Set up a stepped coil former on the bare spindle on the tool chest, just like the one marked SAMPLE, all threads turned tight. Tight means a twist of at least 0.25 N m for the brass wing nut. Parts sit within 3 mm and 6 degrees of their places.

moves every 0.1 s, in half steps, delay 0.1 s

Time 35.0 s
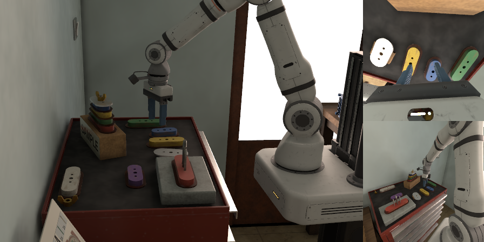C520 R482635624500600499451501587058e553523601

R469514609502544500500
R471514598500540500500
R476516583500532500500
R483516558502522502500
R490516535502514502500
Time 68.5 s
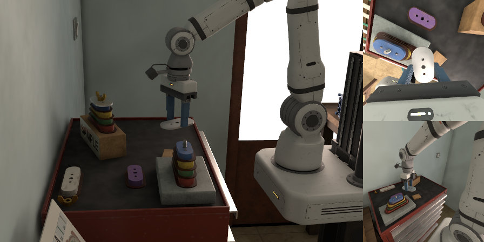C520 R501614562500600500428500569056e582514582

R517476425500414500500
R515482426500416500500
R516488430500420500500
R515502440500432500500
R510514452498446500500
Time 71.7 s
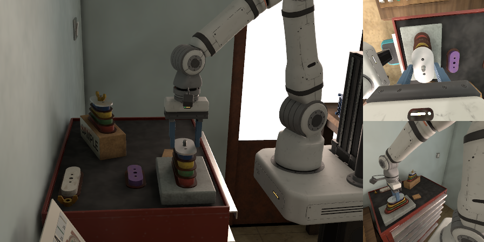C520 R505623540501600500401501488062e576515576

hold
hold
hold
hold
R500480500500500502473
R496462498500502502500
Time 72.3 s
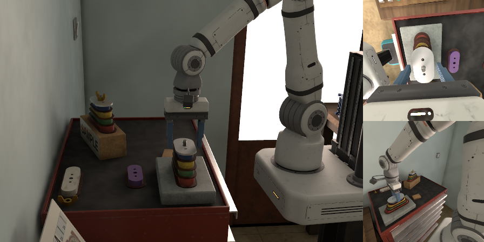C520 R505620540500600500401500488062e577515576

R481448492500512500500
R462448482500526498500
R432468470500542498500
R413492462500554500500
R404516459500560500500
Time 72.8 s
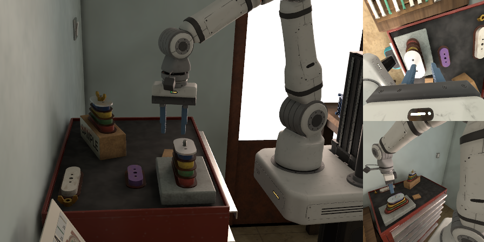C520 R490612533500600500402500522041e569517572

R404526457498560500500
R406534459498558502500
R408538459500558502500
R408542459500558500500
R408544459498558500500
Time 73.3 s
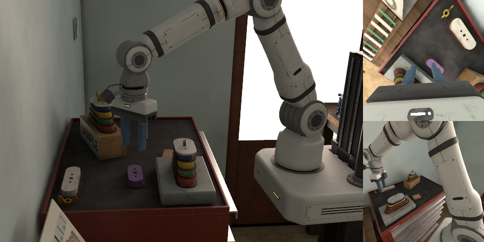C520 R465622523501600500427500568041e546529561

R409546461498556502500
R411546462498556502500
R413548460498556502500
R415548462500554500500
R424546467500548500500
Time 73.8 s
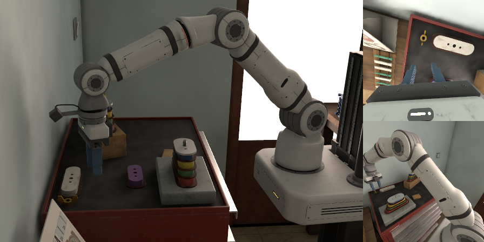C520 R444633514501600500465500594041e525550552

R436542473498538502500
R460532483498526502500
R476522489500516502500
R489512495
hold
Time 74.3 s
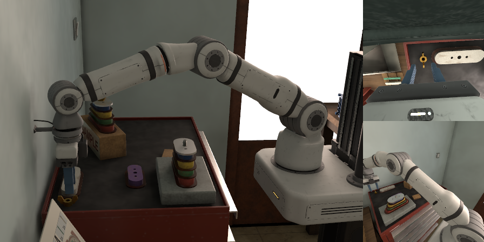C520 R434641510500600500486500599041e517564548

hold
hold
hold
R500500500500500500491
hold
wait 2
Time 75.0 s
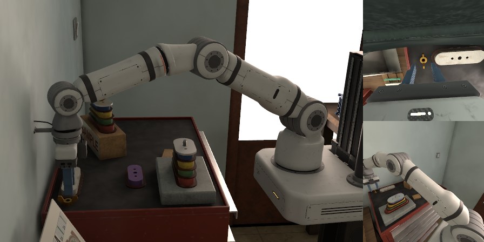C520 R434641510500600500486500599035e517564548

R500502500
R496512500500502500500
R490524499500504500500
R492532499500504500500
R496534500
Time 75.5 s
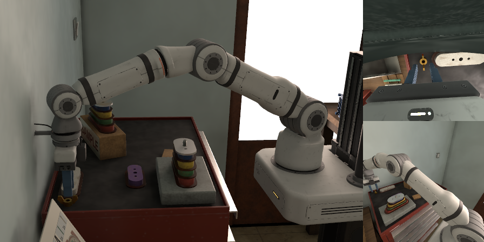C520 R433644510500600500488500599032e515566547

R500528502
R500520500
hold
R502502500
hold
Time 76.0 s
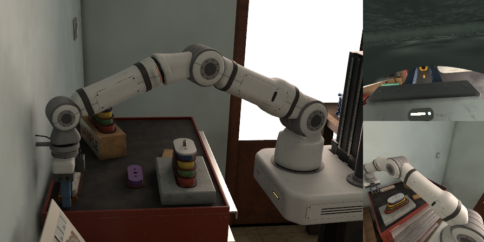C520 R432650510500600500488500599032e515568547

hold
R500500500500500500480
hold
hold
hold
hold
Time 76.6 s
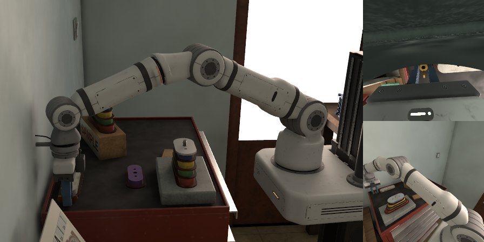C520 R433650510500600500488500599021e515568547

hold
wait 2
R502480500
R506458503500496500500
R525436511498478500500
R551428522500458500500
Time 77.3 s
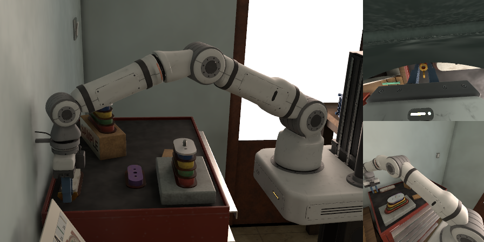C520 R433645510500600500486500599021e517563549

R572428532500440500500
R585436536502428500500
R589446540502422500500
R593454539502420500500
R596458541502418498500
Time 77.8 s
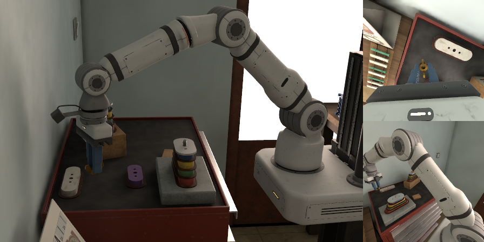C520 R456627519499600500427499568021e536537557

R596460543502418498500
R596464543502416498500
R598466541502416500500
R598466541500416500500
R600466542502416498500
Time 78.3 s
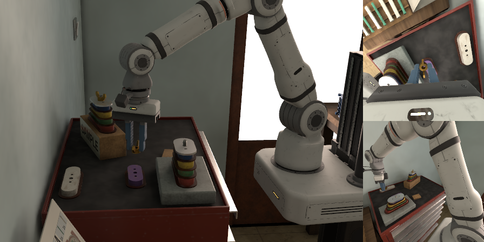C520 R479619529499600500400499507021e559522568

R596470543502418498500
R591476537502420500500
R578484531500432500500
R559492525500448498500
R534506516502470498500
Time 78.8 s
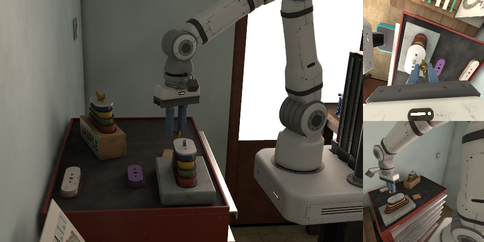C520 R504612539500600499421499439021e579515577

R515514506502486500500
R504512502
hold
hold
hold
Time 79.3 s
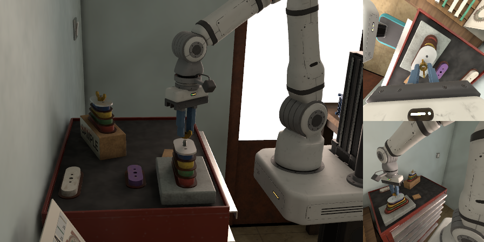C520 R505614540500600500425500434021e580514578

R500504500
R500510500
R500512500
R500508500
R500506500
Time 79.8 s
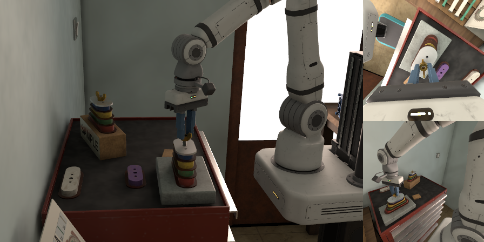C520 R505617540500600500425500434021e579515577

R500506500
hold
hold
R500500500
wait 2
R500504500
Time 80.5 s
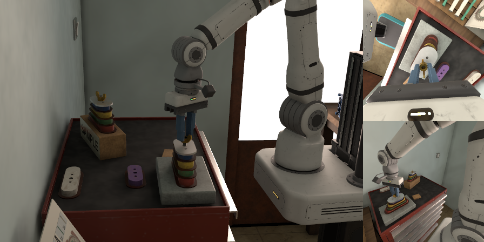C520 R505618540500600500425500434021e579515577

R500508500
R500510500
R500506500
hold
R500502500
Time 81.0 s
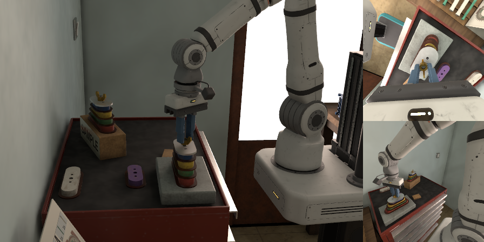C520 R505619540500600500425500434021e578515577

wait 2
R500502500498544500500
R500502500498588500500
R500502500498608500500
R500502500500604500500
R500502500500568500500
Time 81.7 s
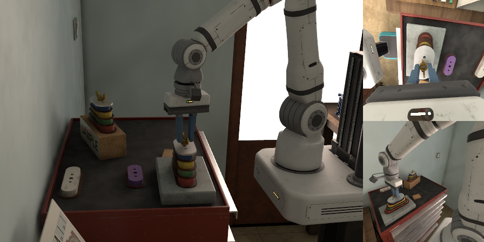C520 R505619540500600500401500488021e578515577

hold
hold
R500502500500502500500
hold
hold
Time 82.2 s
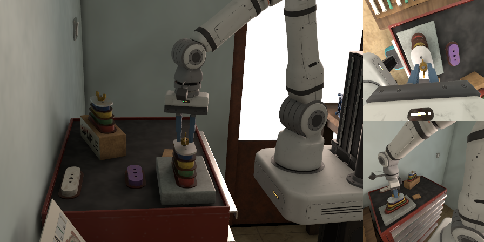C520 R505619540500600500400500509021e578515577

R500502500500500500539
hold
hold
hold
hold
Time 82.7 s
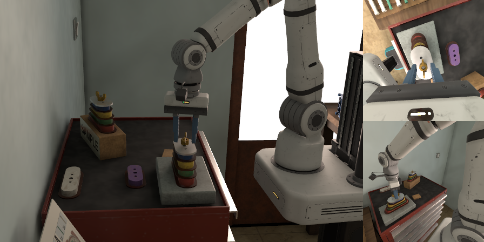C520 R505619540500600500400500509045e578515577

hold
hold
hold
R500498500
R500488500
R504480503500498500500
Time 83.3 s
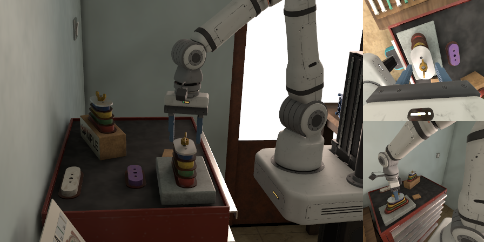C520 R505619540500600500400500509060e578515577

R519484522500492500500
R535494540500486500500
R549500538500482500500
R555500522500482500500
R548500494500482500500
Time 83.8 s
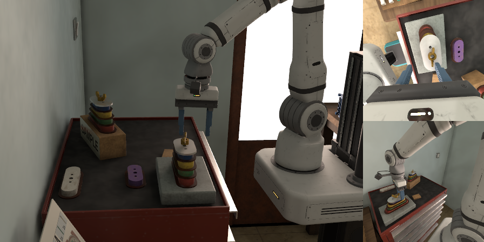C520 R515617547499600500400499496060e589513583

R539500473500482498500
R523500459500482498500
R509500455500482500500
R487500457500482500500
R466500466500482500500
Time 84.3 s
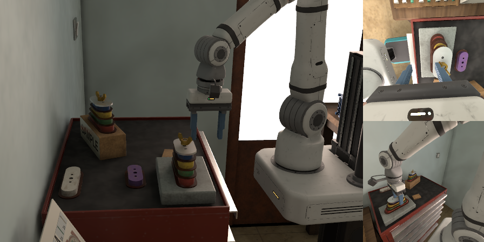C520 R518617537500600500402500479060e588513581

R450500490500482498500
R447500512500482500500
R456500534498482500500
R471500548498482502500
R489500556500482502500
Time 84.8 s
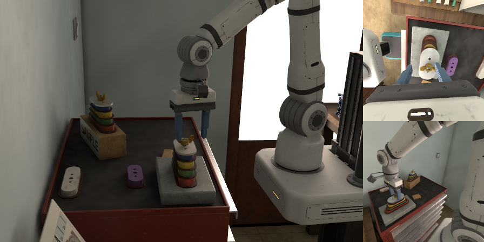C520 R508617542501600499407500465060e582514579

R507500558502482502500
R530500545502482500500
R545500525500484500500
R548500498500484500500
R539500475502482500500
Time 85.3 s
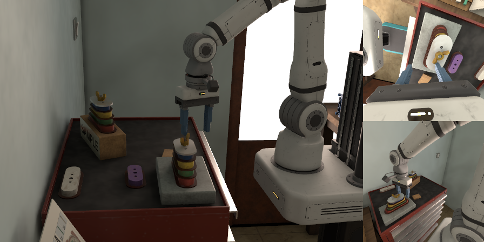C520 R515617550500600499413499450060e590513583

R525500461502482500500
R513502454500482500500
R491500455500482500500
R465500464500482498500
R448500488500482498500
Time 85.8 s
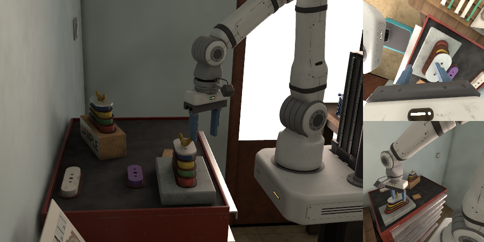C520 R516617540500600501423501437059e586513580

R445500513498482500500
R451500530498482502500
R459500541500482502500
R480500551500482502500
R504500554500482500500
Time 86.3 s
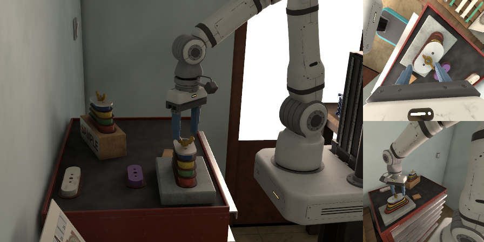C520 R505617547500600500434500425060e581514580

R531500541500482500500
R543500523502482500500
R547500502502482500500
R542500483500484500500
R530500464500482500500
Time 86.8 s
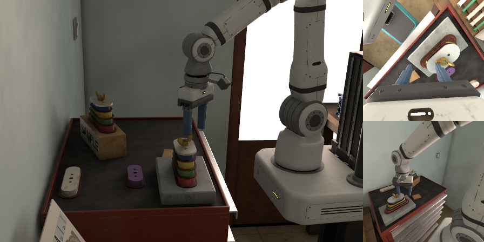C520 R514617551500600500447500415060e589513583

R515500456500482500500
R504500469
R501502488
hold
R500500498
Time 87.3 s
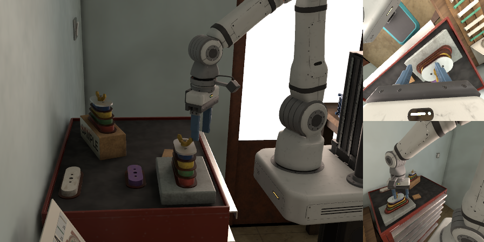C520 R516617545500600500454500411060e589513582

hold
hold
R482500484500492500500
R462500472500484500500
R446500482500482500500
R444500503500482500500
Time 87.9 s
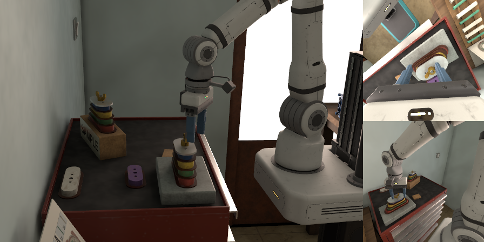C520 R510618542500600500462500408060e582514579

R449498524500482500500
R454500536500482502500
R475500547500482502500
R502500552500482502500
R527498539500484500500
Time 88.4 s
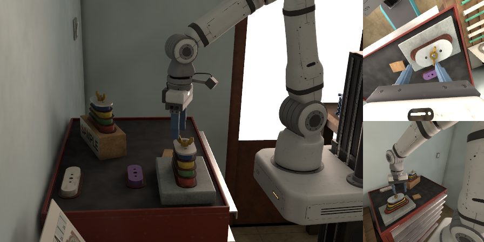C520 R502618553500600500479500402060e579514580

R543498521500484500500
R549500502500482500500
R547500488500482500500
R533500470502482500500
R512500452502482500500
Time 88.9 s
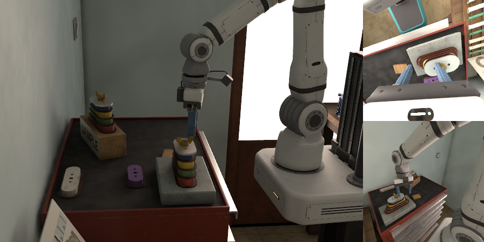C520 R512617551500600500493500400060e587513582

R484500450500482498500
R465500460498480498500
R449500476498482500500
R444500491500482500500
R445500511500482502500
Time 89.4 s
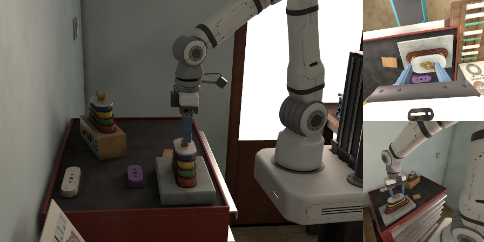C520 R503617543501600500510500401060e577515577

R458500523500484502500
R508498497
R550500464500496500490
R548510462
R518520486500500500487
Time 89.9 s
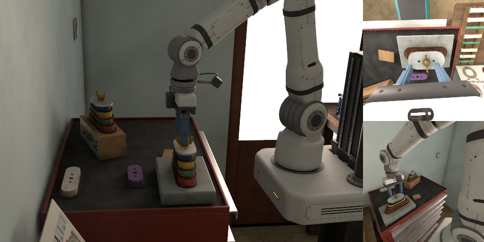C520 R506618540500600500518500402050e578515577

R500520500
R498512500
hold
hold
R500500502498500500466
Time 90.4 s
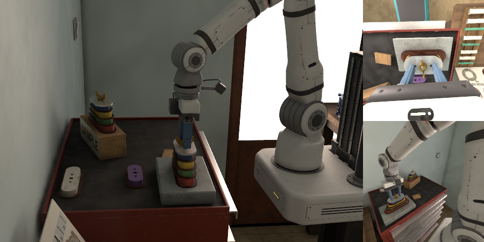C520 R505621540500600500518500402045e577515576

hold
R502500500500500500500
hold
hold
hold
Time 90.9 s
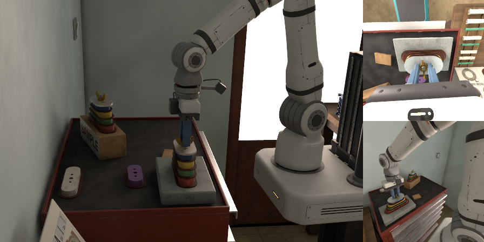C520 R506621540500600500518500402021e577515576

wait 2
R500500498500546500500
R500500498500590500500
R500500498500610500500
R498500500500610500500
R500500500498612500500
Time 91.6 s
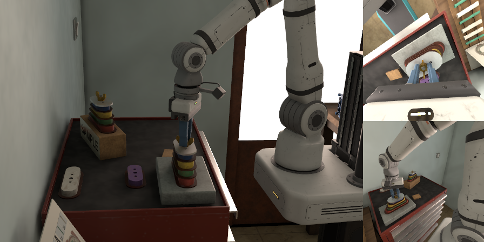C520 R506621540500600500450500414021e577515576

R500500500498612500500
R500500500498612500500
R500500500500612500500
R500498500500612500500
R500498500498608500500
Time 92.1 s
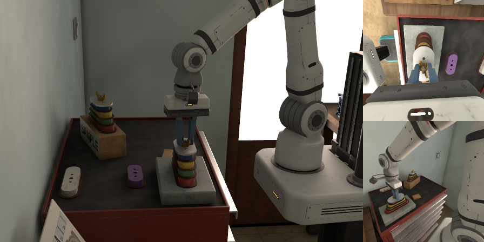C520 R505621540500600500400500497020e577515576

R500498500498592500500
R500500502500574498500
R500500500500556498500
R500500500500540500500
R500500500500524500500
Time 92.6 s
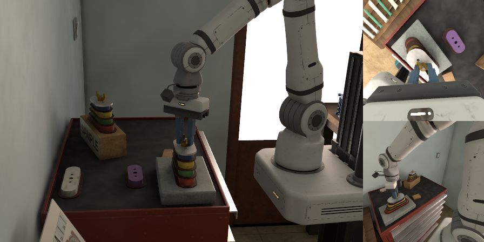C520 R505621540500600500415500553021e577515576

hold
hold
R500500500500504500525
hold
hold
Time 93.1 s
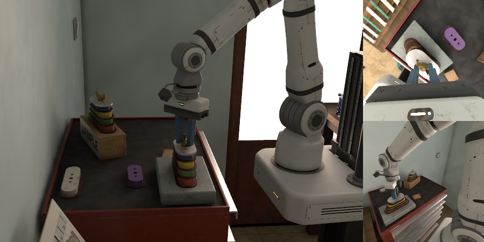C520 R505621540500600500418500557032e577515576

hold
hold
hold
R500496500500502500519
R502478500
R502454500
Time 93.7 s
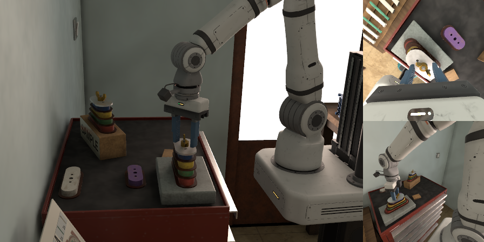C520 R505620540500600500418500558053e578515577

R500424500
R500402500
R500398502
R500410500
R500434500
